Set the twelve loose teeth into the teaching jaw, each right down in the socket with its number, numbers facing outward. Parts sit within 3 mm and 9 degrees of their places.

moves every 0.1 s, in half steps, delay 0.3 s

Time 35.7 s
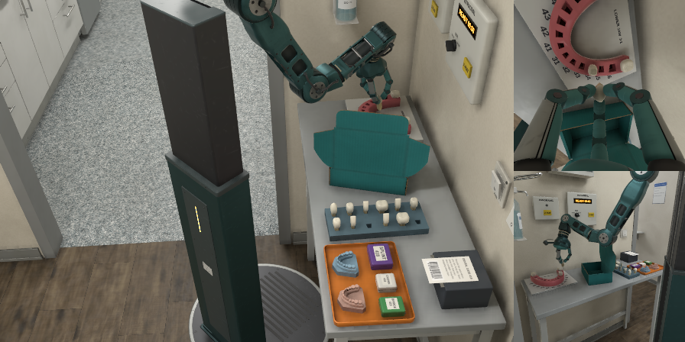C540 R578751639518598503572488431014t500485652i513508652m487508652e524706594

R496504505506496506500i478490486m522490486
Ri478490486m522490486
R500500500i478490486m522490486
Ri478490486m522491487
Ri478490486m522491487
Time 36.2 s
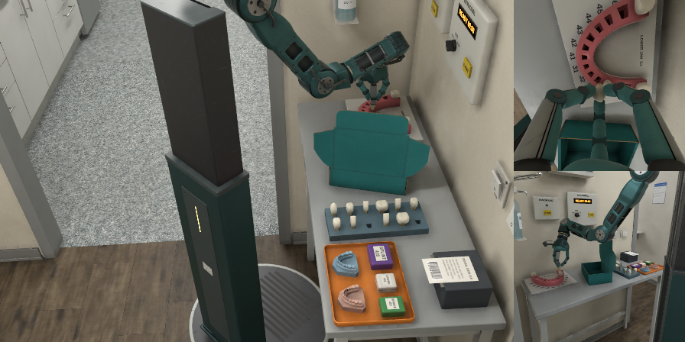C540 R577753643507599514579503439014t500485652i513508652m487508652e527704594

R500508500i478490486m522491486
R500516500502500501500i478490486m522491486
R501522498i478490486m522491486
R501526498i478490486m522491487
R500530500i478490486m522491487
R500528500i478490486m522491487
R500522500i478490486m522491487
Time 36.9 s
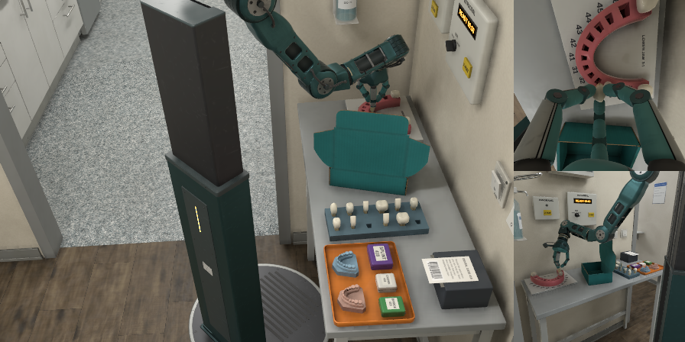C540 R577757642507599515579504439014t500485652i513508652m487508652e527704594

R500516500i478491486m522491487
R500514500i478491486m522491487
R500514500i478491486m522491487
R500516500i478491486m522491487
R500518500i478491487m522491487
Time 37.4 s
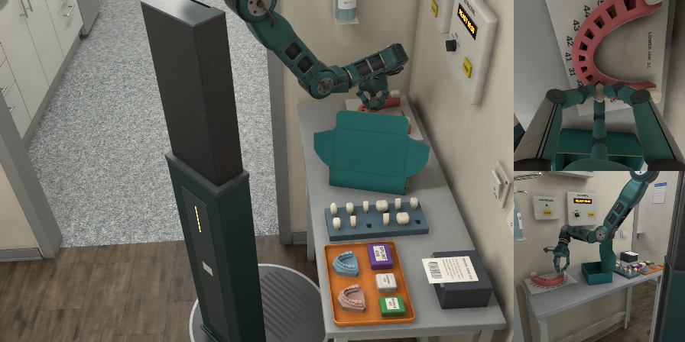C540 R577763642507599515579504439014t500485652i513508652m487508652e527704594

R500522500i478491487m522491487
R500526500i478491487m522491487
R500526500i478491487m522491487
R500524500i478491487m522491487
R500518500i478491487m522491487
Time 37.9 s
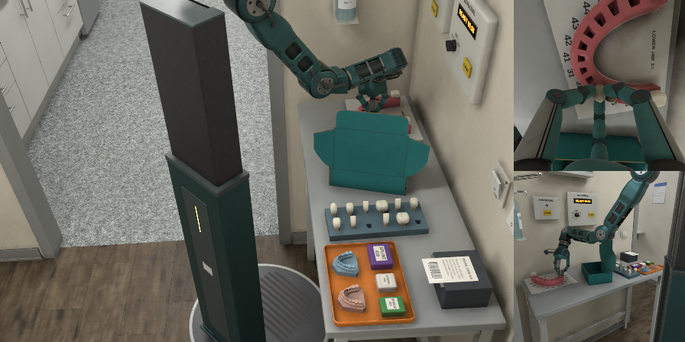C540 R577767642507599516579504439014t500485652i513508652m487508652e528704594

R500514500i478491487m522491487
Ri478491487m522491487
Ri478491487m522491487
Ri478491487m522491487
Ri478491487m522492487
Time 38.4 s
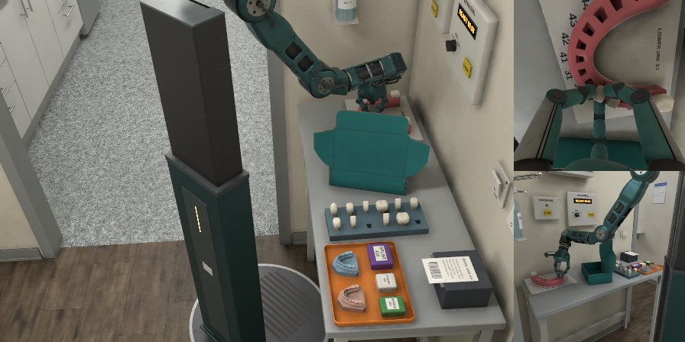C540 R577769642507598516579504439014t500485652i513508652m487508652e528704594

Ri478491487m522492487
R500506500i478491487m522492487
R500502500t500510495i483493491m517494491
R500500500t500503498i494498497m506498497
Rt500499500i501500500m499500500
Rt500499500
R500502500t500499500i501501500m499501500
Rt500498500i502501500m499501500
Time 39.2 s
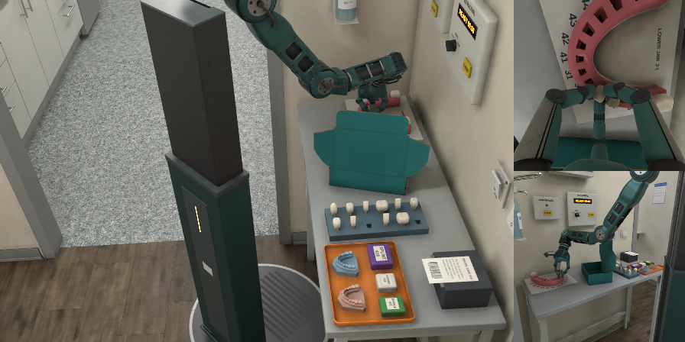C540 R577769642507599515579504439016t500484652i514508652m485508652e528704594

Rt500497500i502501500m498501500
Ri502501500
Rt500499500
hold
R500498500
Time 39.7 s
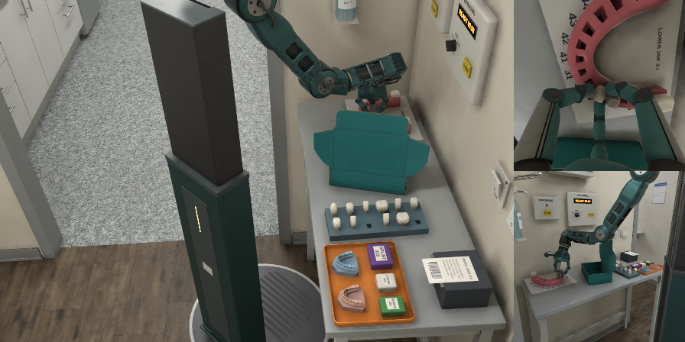C540 R577770642507599515579504439023t500480652i517510652m483510652e528704594

R500490500t500499500
R500482500m499500500
R500474500
R500466500
R502460494495502494500
R504458487489506488500
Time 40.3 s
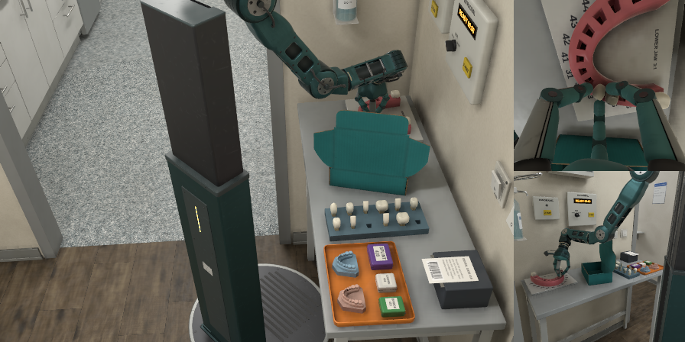C540 R577766642507599515579504439024t500479652i517510653m483510653e527704594

R506454473480514477500
R508448459473524467500
R510440440474538456500
R511430428482548450500
R512424418494554450500
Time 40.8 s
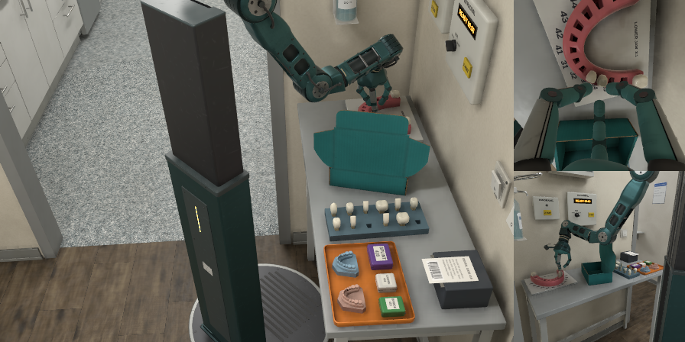C540 R579754636523597501572483432024t500479652i517510653m482510653e521708593

R514422414506556452500
R517422409517556459500
R520420408526556464500
R520422406533554468500
R521422404536552471500
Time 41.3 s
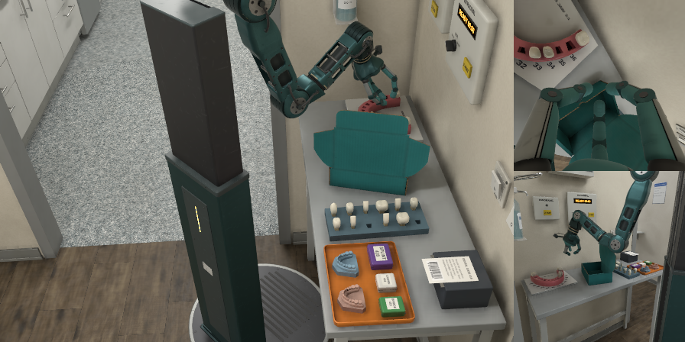C540 R583734614555581479520462410024t500479652i517510653m482510653e505715584

R522422400539550474500
R520426400539546474500
R519428395541544475500
R519432391541544477500
R515440383540542479500
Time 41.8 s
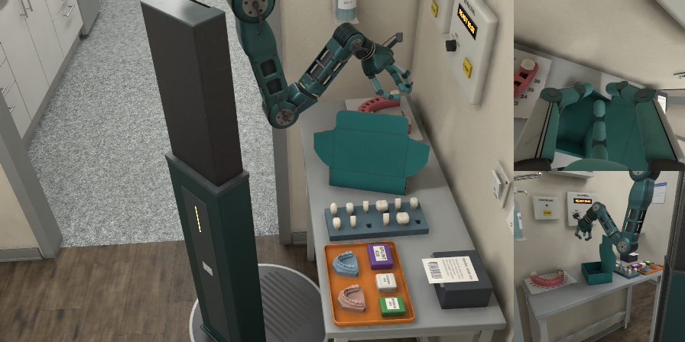C540 R588714589564573477470496405024t500479652i517510653m482510653e500717576

R510452380537540482500
R501474373534540492500
R493502372533540502500
R486544387535536517500
R482580409537532528500
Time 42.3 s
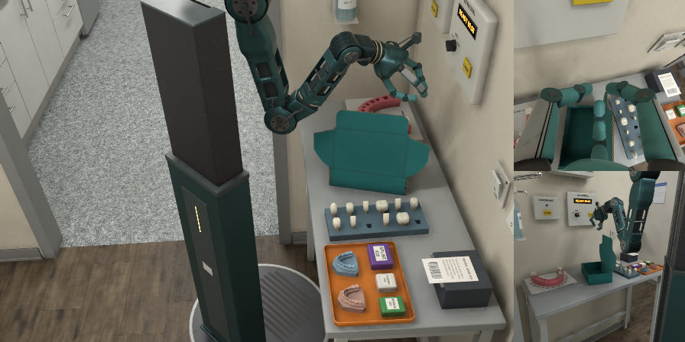C540 R591700558567571478440535428024t500479652i517510653m482510653e502716569

R479608437537528536500
R481622461534526540500
R482628482530522540500
R481630492523520541500
R484628499517516539500
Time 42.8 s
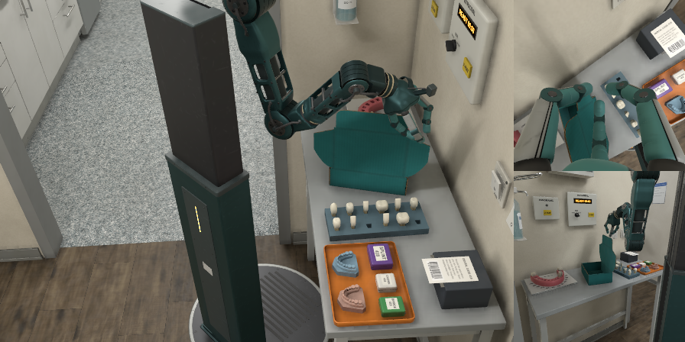C540 R586722537541591489415534461024t500479652i517510653m482510653e503716563

R484620504510512535500
R486600506506508529500
R488578507502504521500
R492550506500502515500
R493530502500502508500
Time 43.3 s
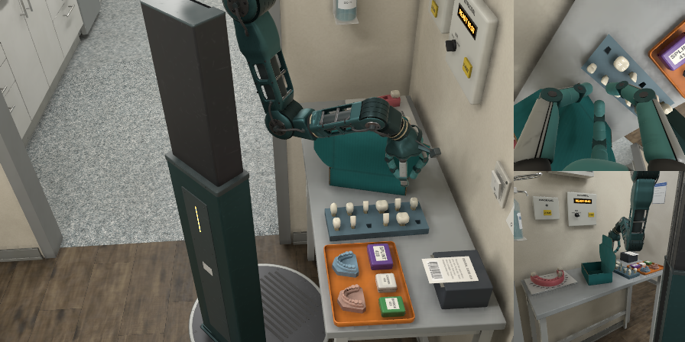C540 R581754536508600500403508477024t500479652i518510653m482510653e504716564

R498514501499500504500
hold
R500498500500500500500
R500498500
R500500500
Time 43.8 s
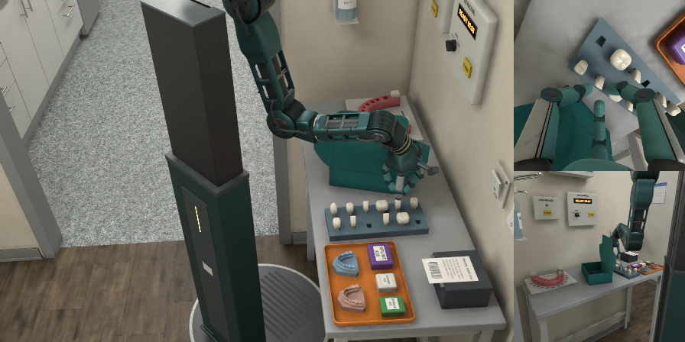C540 R579762537500600500403500478024t500479652i517510653m482510653e504715564

R500508500
R498516499
R498526501
R498532501
R500534500
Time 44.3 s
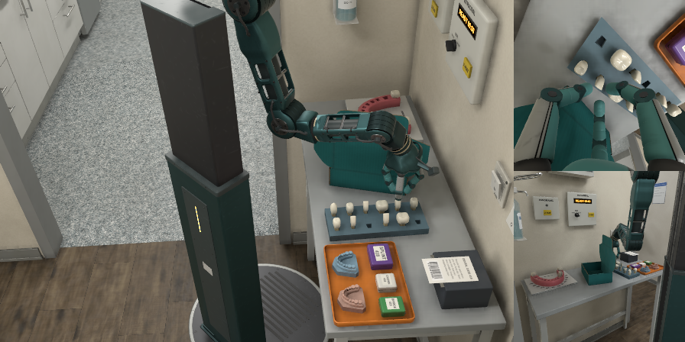C540 R579764537500600500402500478024t500479652i517510653m482510653e504715564

R500530500
R500522500
R500514500
hold
R500502500
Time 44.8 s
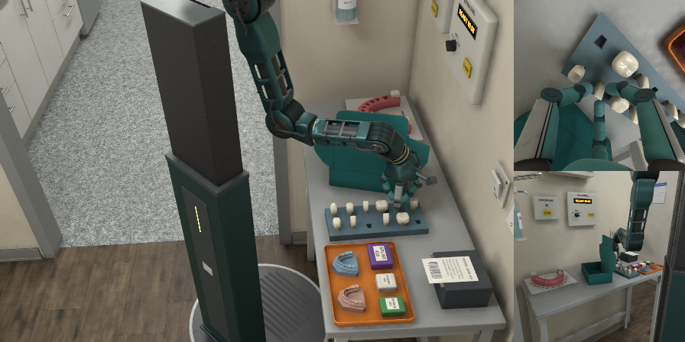C540 R579771537500600500402500478024t500479652i517510653m482510653e503716564

hold
Rt500505500i496497500m504497500
hold
Rt500505500i495497500m505497500
Rt500505500i495497500m505497500
Rt500505500i495497500m505497500
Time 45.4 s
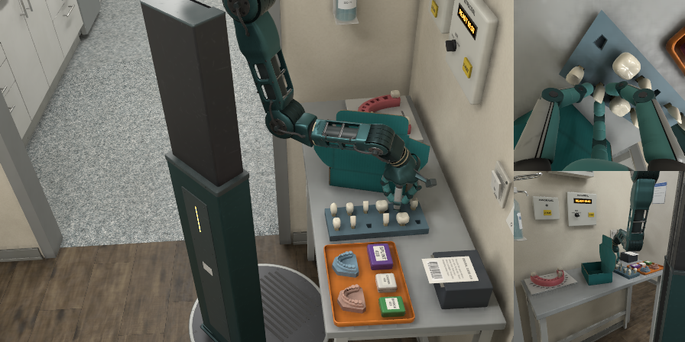C540 R579772537500600500402500478018t500483652i515509653m485509653e503716564

Rt500503498i495497497m505497497
Rt500508495i488493492m512493492
Rt500514492i481489487m519489487
R500498500t500515492i480489487m520488487
R500492500
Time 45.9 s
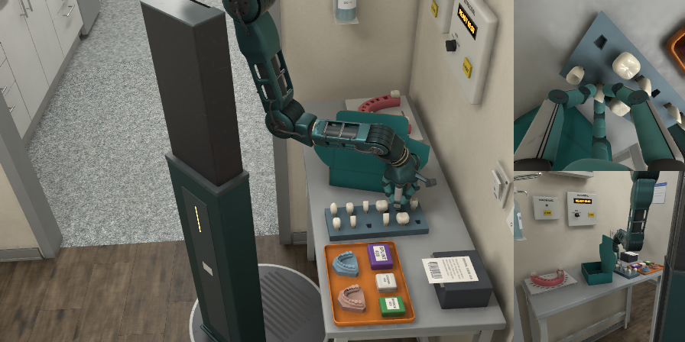C540 R579772537500600500402500478011t500486652i512507653m488507653e503716564

R499486502
R499478502
R499476502
R500476500
R501482498
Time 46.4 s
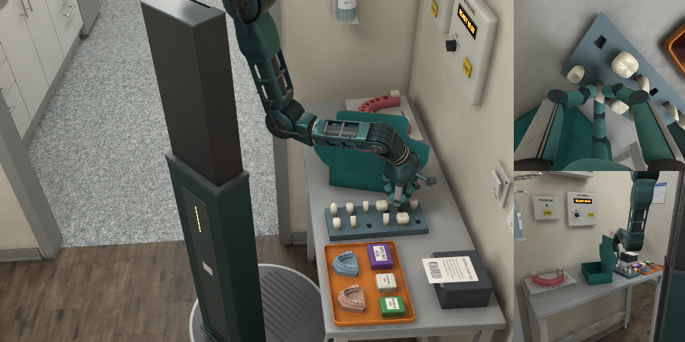C540 R579770537500600500402500478010t500487652i511507652m488507652e503716564

R501488498
hold
hold
hold
R500492500
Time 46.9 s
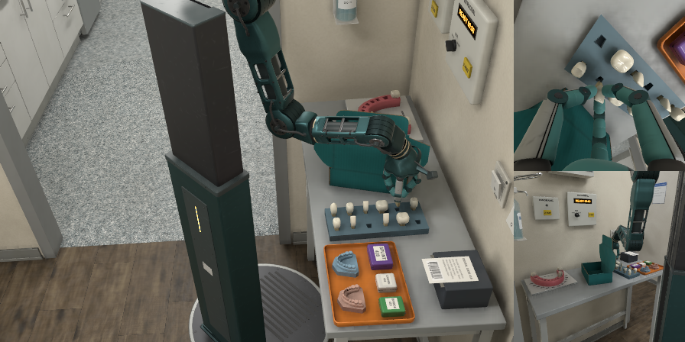C540 R579765537500600500402500478010t500487652i511507652m488507652e504716564

R500484500
R500476500
R502468501502502501500
R504460499505506497500
R507452496506510494500
R513438491513516485500
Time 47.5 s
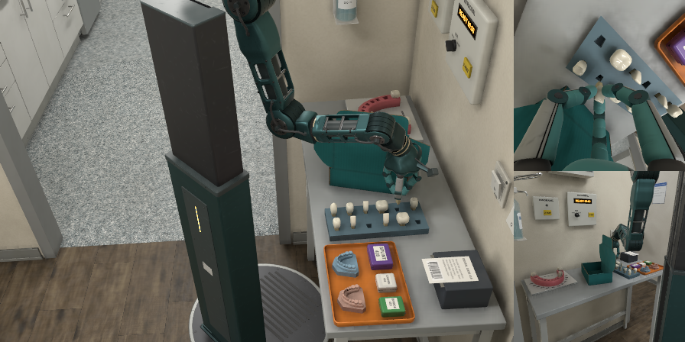C540 R579762537500600500402500478010t500487652i511507652m488507652e504715564

R521422487519524479500
R529404488526528470500
R533390489528530464500
R535384494526526462500
R537382503521520458500
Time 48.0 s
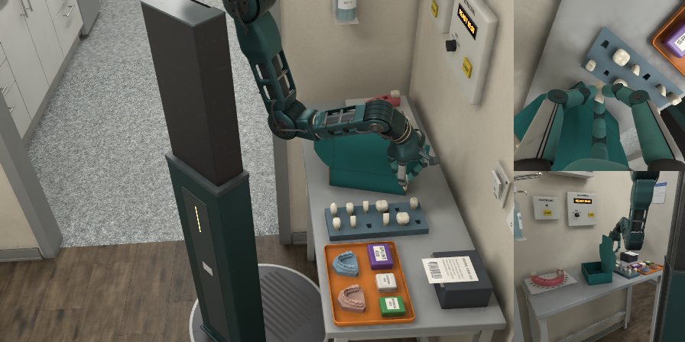C540 R583745536514598511401514493010t500487652i511507652m488507652e506715561

R539386522511512457500
R539392543501504456500
R536412574487492460500
R533434598473484467500
R521466615461476478500
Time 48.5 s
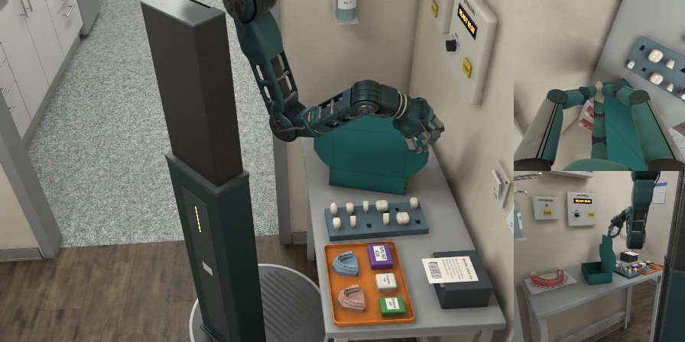C540 R594714538551584522414548515010t500487652i511507652m488507652e506714559

R507490621454472486500
R494514622451468496500
R486532615451464504500
R479544609449460510500
R474550605448458511500
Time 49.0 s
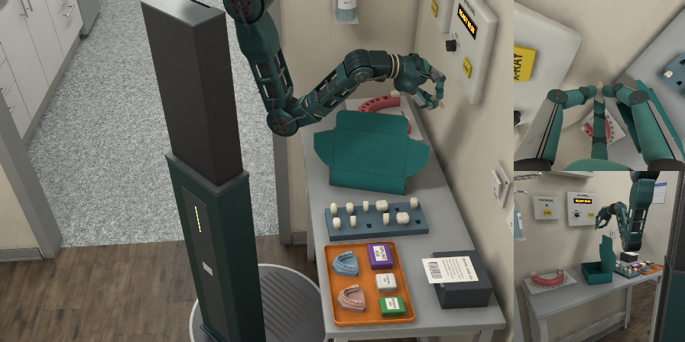C540 R600703565565575509427566482010t500487652i511507652m488507652e502716570

R473554601450456512500
R472558598454454515500
R469558595455452518500
R469558593457450518500
R471560589459446519500
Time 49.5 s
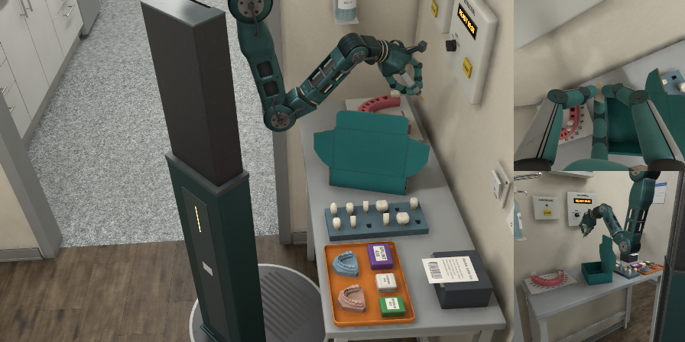C540 R594716592558581495439539431010t500487652i511507652m488507652e499717576

R471562589463444520500
R469562589466442523500
R469560587471442527500
R472560586476442532500
R472560584482442538500
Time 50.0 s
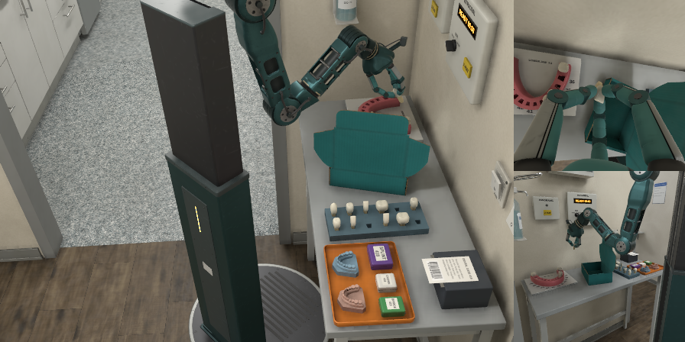C540 R585732616548587487477498403010t500487652i511507652m488507652e504716583

R475554576492442541500
R475548568500446542500
R479540556506456535500
R482530545508468530500
R486520527508478521500
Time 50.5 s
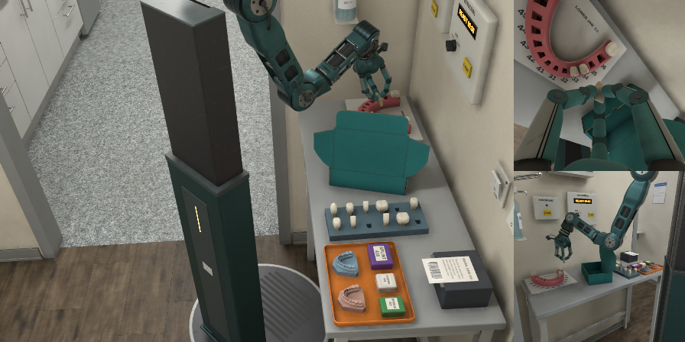C540 R577747638525596491533483407010t500487652i511507652m488507652e517709594

R491510516507486512500
R496504507
hold
hold
hold
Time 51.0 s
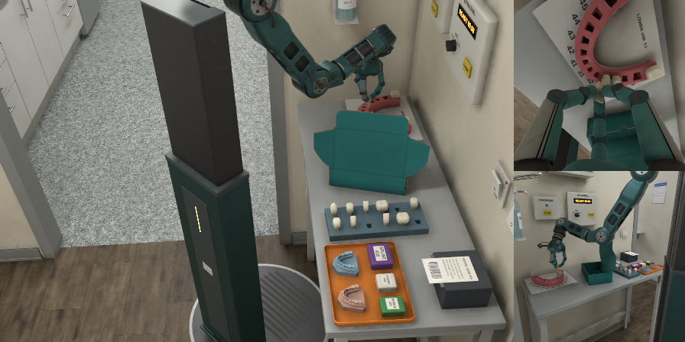C540 R573754647507600500556496417010t500487652i511507652m488507652e524705598

R501508498
R501516498
R501522498
R500526500
R500530500
R500530500
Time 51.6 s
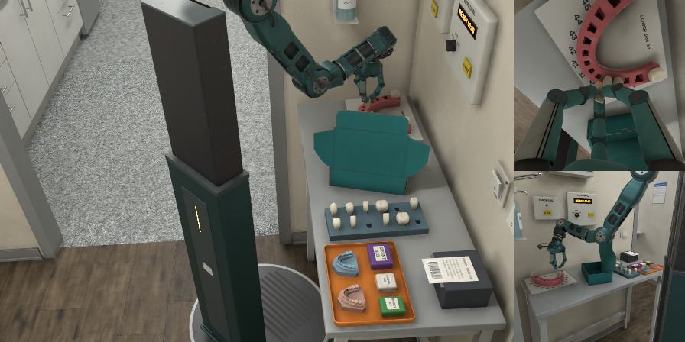C540 R573756647507600500556497417010t500487652i511507652m488507652e523706597

R500522500
R500516500
R500514500
R500514500
R500516500
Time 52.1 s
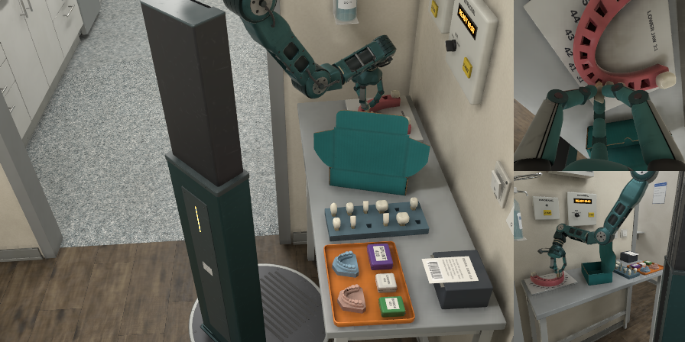C540 R573763647507600500556497417010t500487652i511507652m488507652e523706597

R500518500
R500522500
R500524500t500513494i480490487m520489487
R500524500
R500522500
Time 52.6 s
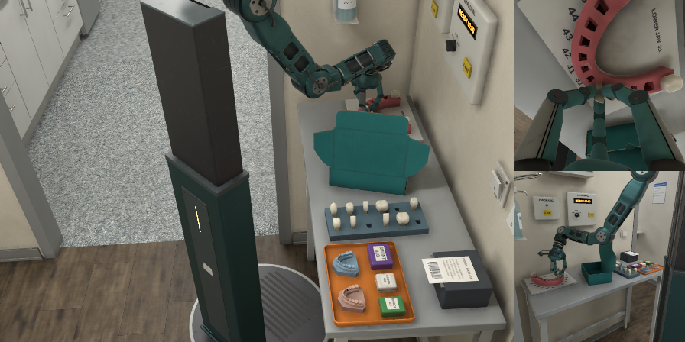C540 R573766647507600500556497417010t500487651i511507652m488507652e523706597

R500516500
R500512500
hold
hold
R500506500
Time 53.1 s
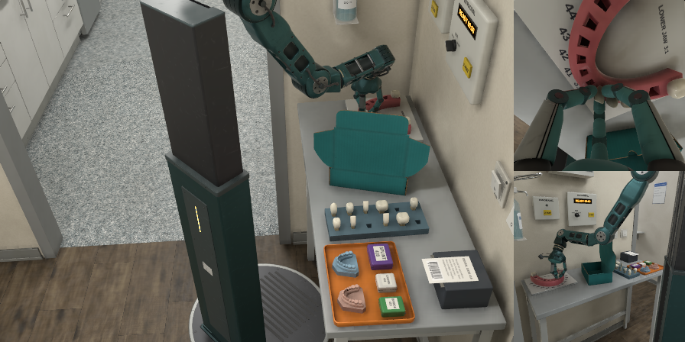C540 R573770647507600501556497417009t500487652i511506652m488507652e523706597

R500502500t500510495i485492491m515492491
R500502500t500503498i495497497m506497497
Rt500499500i501500500m499500500
Rt500499500
Rt500498500i501501500m499501500
